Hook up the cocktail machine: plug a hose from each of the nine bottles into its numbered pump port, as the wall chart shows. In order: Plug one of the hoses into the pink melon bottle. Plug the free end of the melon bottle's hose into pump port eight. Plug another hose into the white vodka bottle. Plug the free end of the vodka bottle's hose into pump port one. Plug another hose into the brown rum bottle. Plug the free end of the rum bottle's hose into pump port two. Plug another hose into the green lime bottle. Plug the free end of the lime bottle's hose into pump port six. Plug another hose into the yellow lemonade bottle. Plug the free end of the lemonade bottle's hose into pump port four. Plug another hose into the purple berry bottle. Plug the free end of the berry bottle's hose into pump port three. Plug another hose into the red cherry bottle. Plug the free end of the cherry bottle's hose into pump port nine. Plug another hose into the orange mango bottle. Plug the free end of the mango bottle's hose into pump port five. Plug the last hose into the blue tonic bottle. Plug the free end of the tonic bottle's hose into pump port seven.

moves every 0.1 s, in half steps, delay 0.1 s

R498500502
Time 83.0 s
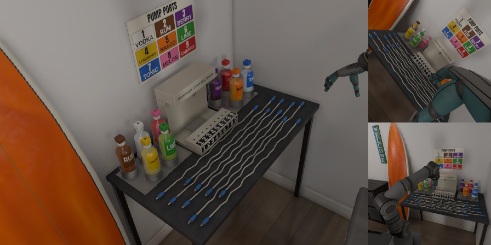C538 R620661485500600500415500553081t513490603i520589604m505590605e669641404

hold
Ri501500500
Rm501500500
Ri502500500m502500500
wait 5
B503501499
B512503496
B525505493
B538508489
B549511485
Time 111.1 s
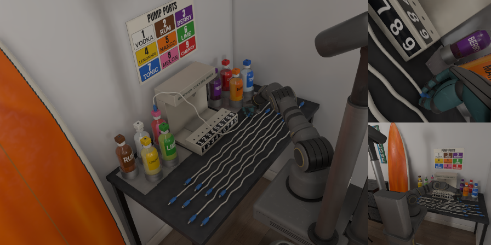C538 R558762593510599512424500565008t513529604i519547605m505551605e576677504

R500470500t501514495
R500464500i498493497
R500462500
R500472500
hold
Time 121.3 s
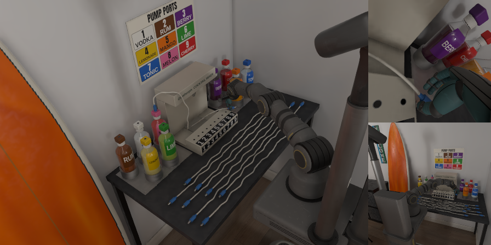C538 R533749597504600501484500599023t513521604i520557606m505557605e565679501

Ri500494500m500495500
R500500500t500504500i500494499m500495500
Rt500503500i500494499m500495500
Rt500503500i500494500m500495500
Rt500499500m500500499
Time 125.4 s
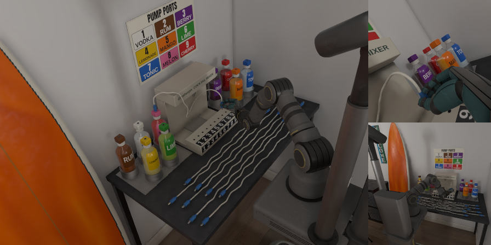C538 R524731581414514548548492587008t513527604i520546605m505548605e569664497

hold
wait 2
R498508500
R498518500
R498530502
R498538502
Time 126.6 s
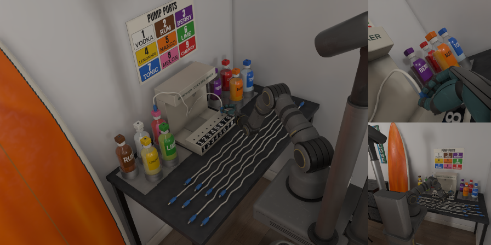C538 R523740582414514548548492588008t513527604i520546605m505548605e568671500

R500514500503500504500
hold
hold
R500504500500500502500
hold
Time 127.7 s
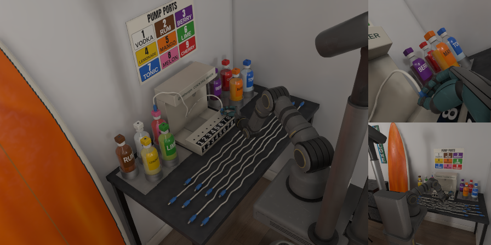C538 R524743581414511549548488587008t515528604i520547605m505548605e568676501

R493534495522500485500
R494536493520500486500t499519492i497488495m499489495
R495534495514500489500
hold
hold
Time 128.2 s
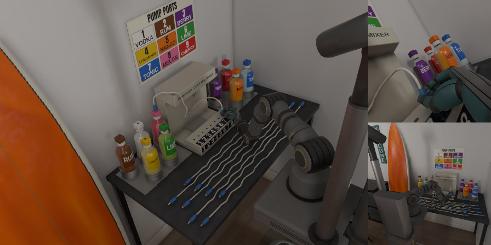C538 R523745581414509551547473584007t518531603i520551606m504549606e566682502

hold
R495522497495500497500
hold
hold
R496514499486500503500
R498506502477500507500
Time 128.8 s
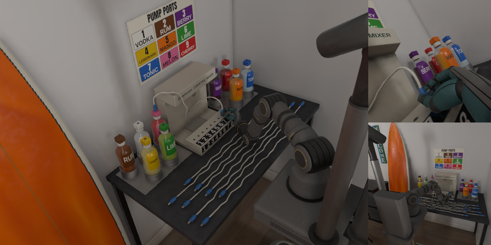C538 R523746581415510551547473584007t518531603i520551606m504550606e565682502

R501498504471498510500
R501494504470498512500
R501494504
R500494502485500507500t500514495i499490497m500491496
Rt501506499i500498500m500497499
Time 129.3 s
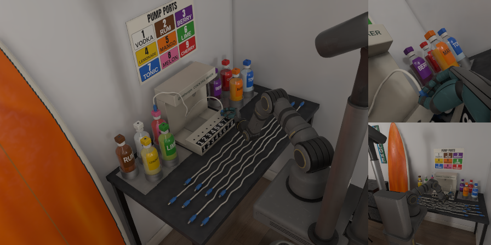C538 R524745581414512549548488587008t515529604i519548606m504549606e568677501

Rt502501500i500502500m500501500
Rt502500500i500503500m500502500
Rt501500499i500503500m500502500
Rt501499499i500503500m500502500
R500498502t500496500i500506500m500505500
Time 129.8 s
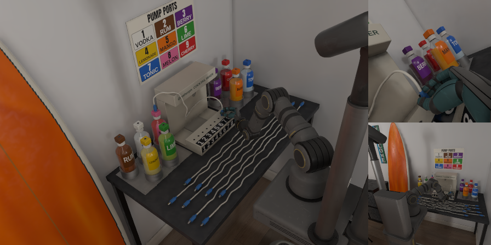C538 R523744581414512549548490587013t516526604i520552606m504552606e568676501

Rt499494500m501505499
Rt498496500i500503499m501503499
Rt498499500
Rt498501501
hold
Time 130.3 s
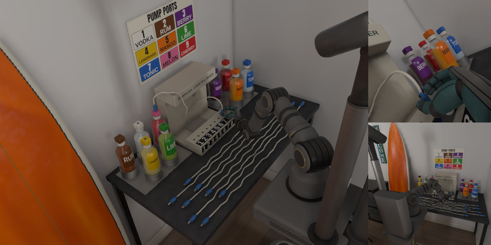C538 R524744581414512549548490587021t514522604i520556605m505556605e568676501

Rt499499500i500502500m500502500
R505498497
R514496491m500501500
R538488478
R563480461
R591470445
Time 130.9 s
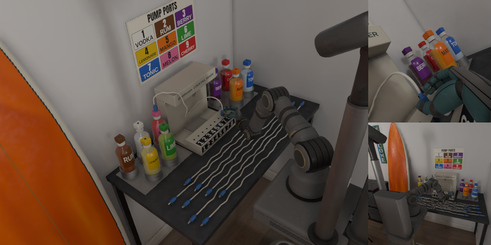C538 R526743580414512549548490587024t513521604i520558605m505558605e570673501

R609464431e540436486
R614462416500494498500e541430480
R604462399499484494500
R565474379502466487500
R521488361504446481500
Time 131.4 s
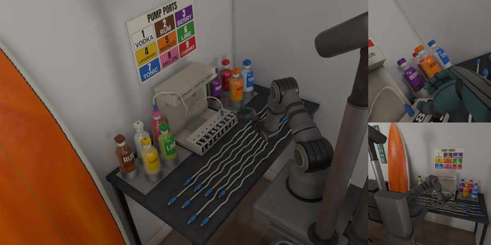C538 R545737565412514546545490589024t513521604i520558605m505558605e577660498

R479502353507432476500
R453512350511422471500
R437516351514418471500
R430516353518418470500
R422514357525418471500
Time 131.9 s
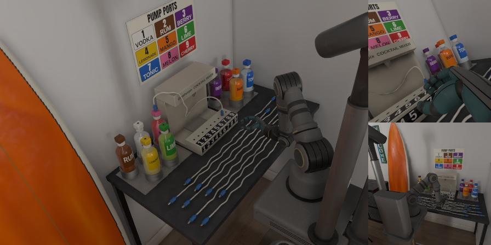C538 R541738537404528507501480598024t513521604i520558605m505558605e575657495

R416514358529418470500
R413512361536420468500e437484470
R407510364541422469500e430476459
R402504367549426470500
R396500368553430469500
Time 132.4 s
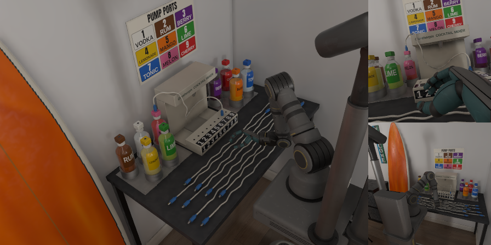C538 R526741510418549469450466580024t513521604i520558605m505558605e564653489

R389496374559438468500
R382492379564448465500
R373486395567466460500
R368482410566482454500
R369480437557502450500
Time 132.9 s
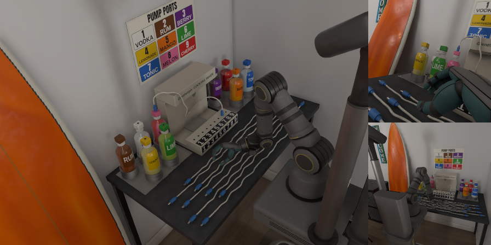C538 R505741487445578470419458541024t513521604i520558605m505558605e556640470

R374480460544520444500
R383488487525538442500
R393498505509548441500
R409516516493552444500
R429534522484550452500
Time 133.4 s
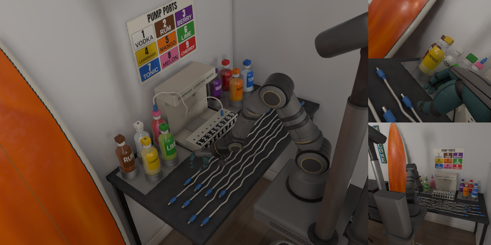C538 R482740484478598497415482549024t513521604i520558605m505558605e553635452

R453540520485538464500
R475536515487526478500
R489524508
hold
hold
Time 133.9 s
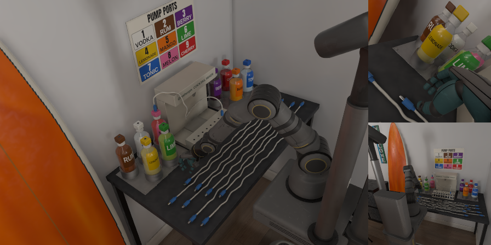C538 R476746485493599492423500564024t513521604i520558605m505558605e545640449

hold
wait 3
R501498504
R503498505
hold
hold
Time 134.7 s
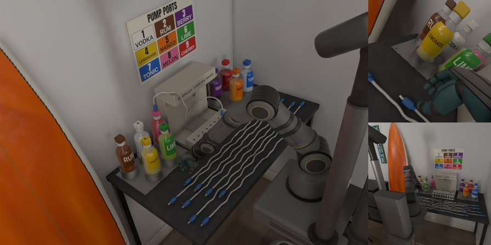C538 R476746486493599492423500564024t513521604i520558605m505558605e545640449

R500500502
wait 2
R500514500
R500530500
R498554500500502500500
R496570503
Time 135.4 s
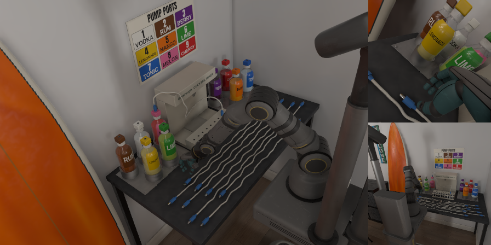C538 R476750486493599492423500564024t513521604i520558605m505558605e543642450

R496572503
R498562502502502500500
R498542502
hold
R499512504
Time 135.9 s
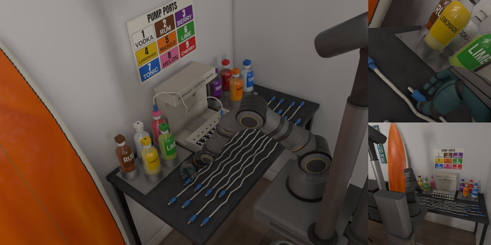C538 R475760486494600493424500565024t513521604i520558605m505558605e536649450

R499508504
R499510504
R498510502
hold
hold
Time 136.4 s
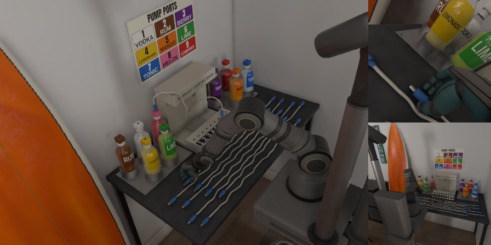C538 R475762487493600493424499565024t513521604i520558605m505557605e535650450

hold
Rt500502500i500498500m500498500
Rt500504500i500496500m500496500
hold
Rt500504500i500496500m500496500
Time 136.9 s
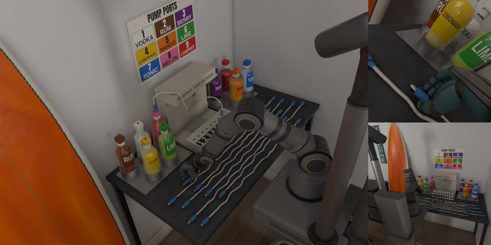C538 R475762487493600493424499565018t513524604i520555605m505554605e535651450

Ri500496500m500496500
Rt500503500i500496500
Rt500503500i500496500m500497501
Rt500499500i500501500m500497501
Ri500501500m500496501
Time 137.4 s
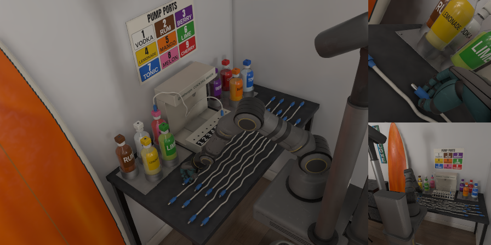C538 R475762487493600493424499565013t513525604i520552605m505550605e535650450

Rt500501500i500498500m501500500
Rt500510497i500494498m500498498
Rt501518494i499491497m500495497
Rt502521492i498490496m499492496
R500496502
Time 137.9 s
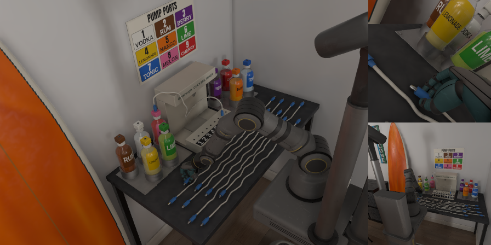C538 R475762487493600493424499565008t512529603i520550605m505549604e535651450

R500490502t503518494m499492497
R500480502t503517494
R500470502
R500464502
R502464502
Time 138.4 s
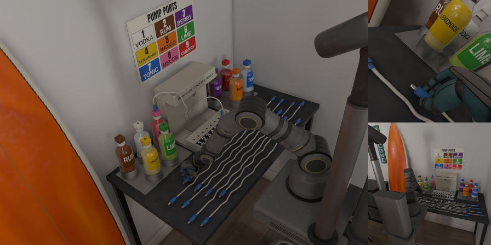C538 R475759487493600493424500565008t512529604i520550605m505549604e537648450

R500472500
hold
R500492500
hold
hold
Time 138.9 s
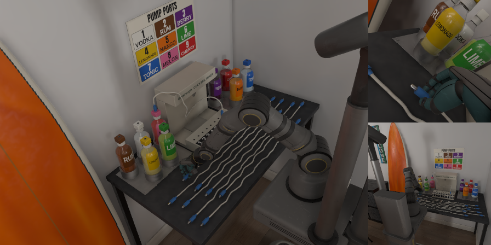C538 R475756487493600493424500565008t512529604i520550605m505549605e539646449

R500490502
R500476502500498502500
R497440507501492506500
R492404512505484513500
R484372520511470526500
R477354525520458537500
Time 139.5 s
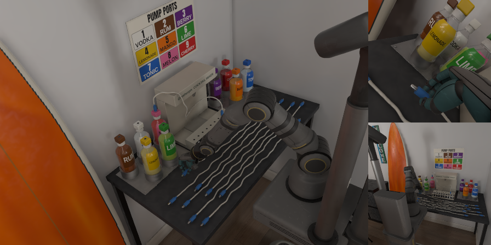C538 R474744488489599494420494560008t512529604i520550605m505549605e546640452

R468348531534452546500e589452537
R460350533545450550500
R451362530559454549500
R446376527569462547500
R440390528579472539500
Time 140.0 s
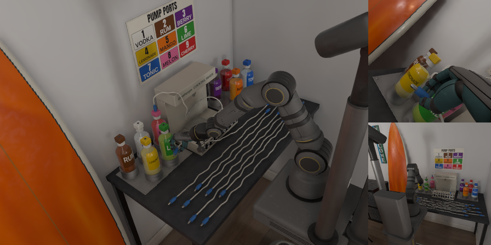C538 R465717494459590514414457527008t513529604i520550605m504549604e558633456

R435400532586484532500
R432410536590494521500
R428418539592502512500
R425426544592508502500
R422430548593512494500
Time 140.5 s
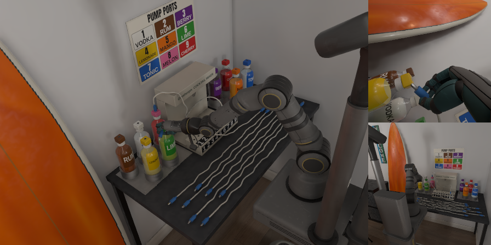C538 R452700502445563555421440491008t513529604i520550605m504548604e552635452

R417434555593514485500
R415438562591514477500
R411444573589514468500
R408452582584514461500
R414474581573510459500
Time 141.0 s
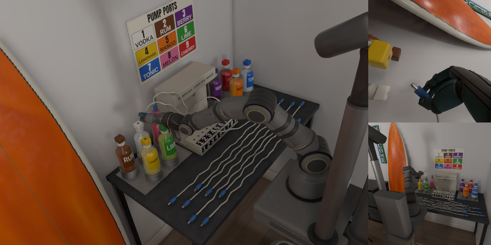C538 R436687515458528586412464469008t513529604i520550605m504548604e539645448

R423496575561506459500
R448516553543502469500
R470524535526502478500
R489522516
hold
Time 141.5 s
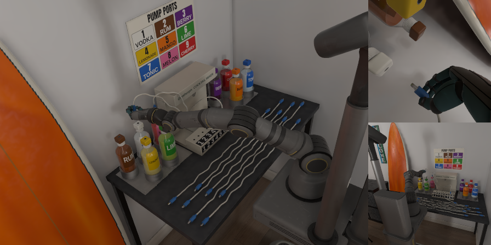C538 R426688525464509593407491465008t513529604i520550605m504548604e530658450

hold
hold
hold
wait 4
Rt500518493i498489496
hold
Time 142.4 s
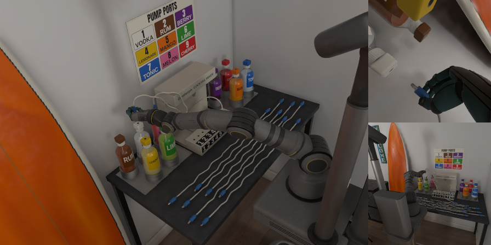C538 R426688525464509593407492465008t513529604i519550605m504548604e529659450

R500502502
R502512502
R503526504t500512496i499492497m501496498
R505542503
R505550503
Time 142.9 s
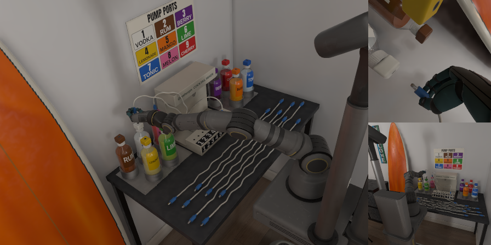C538 R426691525464509593407492465009t513528604i519550605m505549604e529660450

R505552503t500512496
R503546504
R503532504
R500522502501500496500
R498514500504500489500
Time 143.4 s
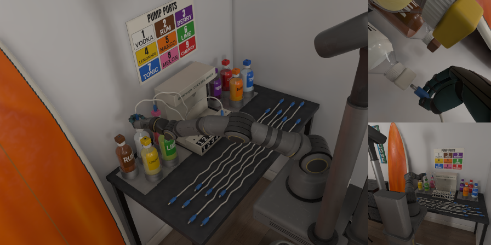C538 R426700525464509593407492465009t513528604i519550605m506549604e527664451

R498510498505500485500
Rt501513496m499495498
R500508502502500491500t502515495i499491497m499494497
Rt502517494i499490497m499493497
Rt503518493
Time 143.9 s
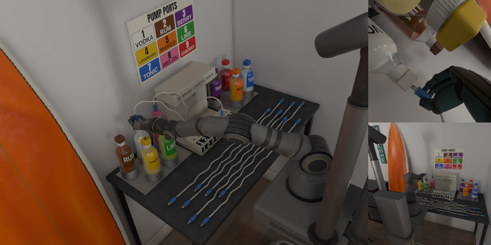C538 R426700525465508593406499465008t512529604i519550605m505549604e527664450

Ri499489496
hold
R500504502
R502496502
R500492502
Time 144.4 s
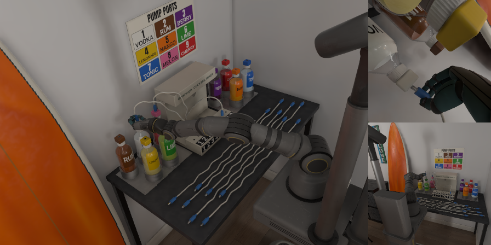C538 R425700525465508593406499465008t511529604i521550605m504549605e527664450

hold
R500492500
R498494498
hold
R498502498
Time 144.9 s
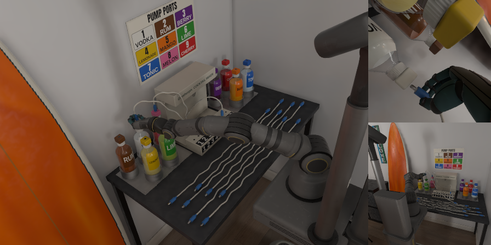C538 R425699525465509593406500465008t512529604i521550605m504549605e527664450

R500506500
R502508500t504517493m500492496
R502510502499500504500
R505510503494500509500
R505508505491500514500
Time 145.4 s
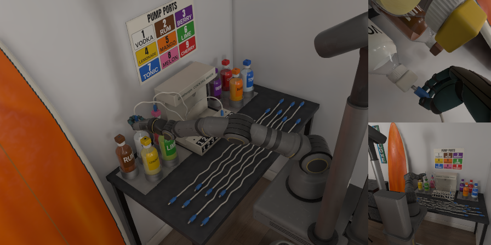C538 R425700525465508593406498465008t513529604i521550605m505549604e527665450

hold
R505506505
hold
R503506504498500500500
hold
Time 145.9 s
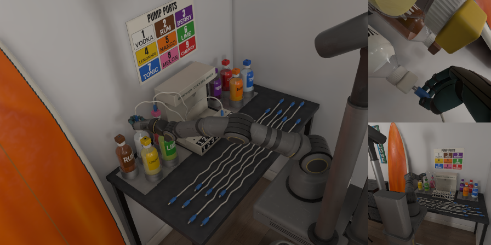C538 R426700525464510593407492465008t513529604i521550605m505549604e527665451

hold
R503512504497500505500
R503520504496500509500
R503528504493500514500i497488496m500493497
R501534506491500518500
R501538506490500520500
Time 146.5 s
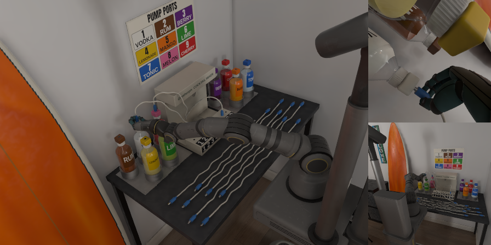C538 R426702525463509593408485465008t511529604i520550605m505549605e526666452

R501538506490500520500
R503536505t504517494i499490496
hold
hold
hold
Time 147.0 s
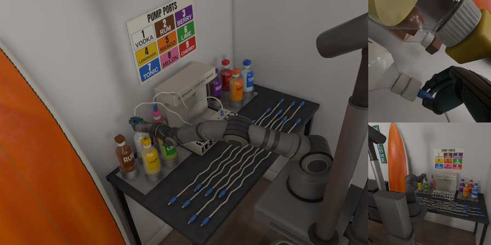C538 R426703525462508592410474465008t507532603i521550606m504553606e526669453

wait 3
R504528507
R506530507
R506532507
R506534507
R505534505497502495500
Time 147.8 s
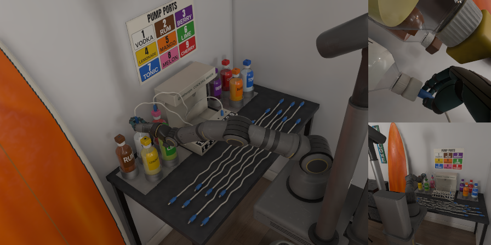C538 R426704525462508592410473465008t507532602i521551606m504554606e526669453

hold
hold
hold
hold
hold
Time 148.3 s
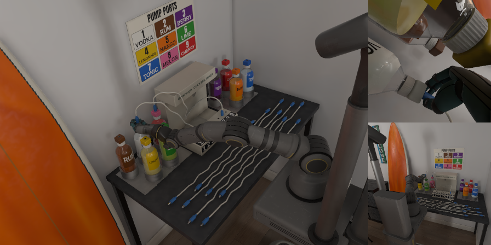C538 R426706525462509592410474466008t506532603i521551605m505554607e525669453

hold
hold
hold
hold
hold
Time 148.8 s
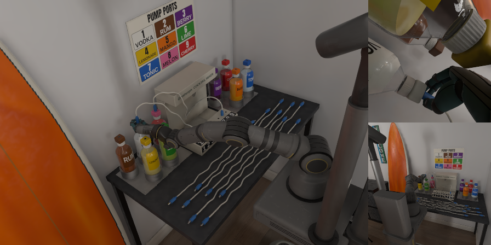C538 R426706525462509592410474466008t506532603i521551605m505554606e525669453

hold
hold
hold
Rt509515494i498490496
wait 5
R499510506502500489500
R499506506504500481500
R499502504507500474500
R499500504507500474500
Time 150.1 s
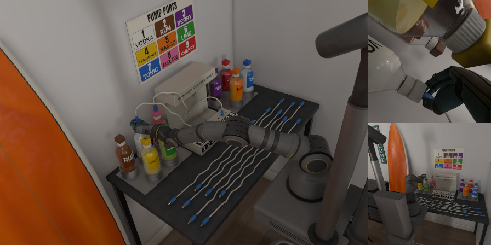C538 R426706525463509592408480465008t507531603i521550605m505553606e526668452

R498500502506502478500
R498498502t506513496i498493498m500492497
Rt501505499i499498499m500497499
Rt499500500i500501500m500501500
Rt499499500m500502500
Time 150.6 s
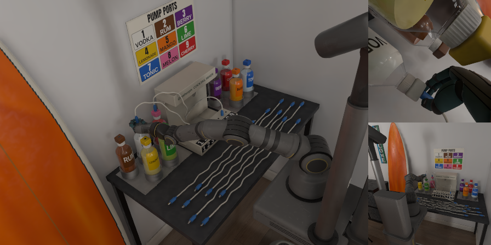C538 R426705525464510593407490465011t507529603i520552605m505554607e526667451

Ri500502500m500502500
Rt500498500i500502500m500503500
Rt500497500i500504500m500503500
hold
Rt501498499
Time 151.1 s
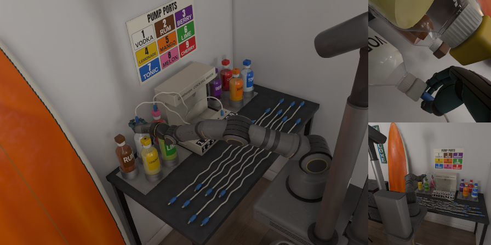C538 R426705525465510593407490465018t507526603i521555605m505558607e526667451

hold
Rt500500499
Rt500501500
hold
R502496502502500500500
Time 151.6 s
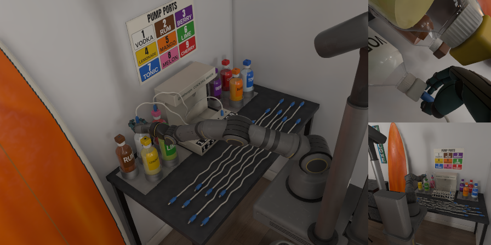C538 R426705525464510593407490465019t507526603i521556605m505558607e526667451

R502492502
R500486502504500499500i500499500
R500480502504500499500
R500480500504500497500
R500482500504500497500
hold
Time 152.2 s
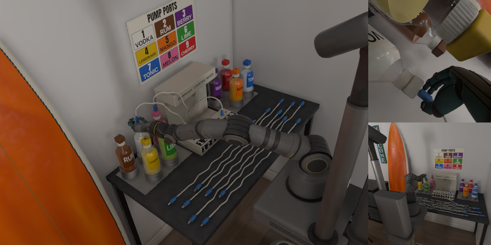C538 R425703525465508593407491465018t508526603i521555605m505558607e526666451

hold
hold
hold
Rt505496502i499495500m500492499
hold
Ri500495500m500493499
